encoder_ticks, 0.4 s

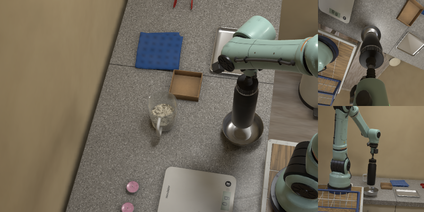R joints 16 -10 -20 139 -4 50 108, 446 -290 303, 0 0 -100, 64 -77 0, 0. Camera 455 536 1522, 15 -50 -85, -98 -19 -6
2233,1937,1825,3626,2003,2622,3272,0

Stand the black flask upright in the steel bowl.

2237,1967,1814,3653,2009,2566,3253,0
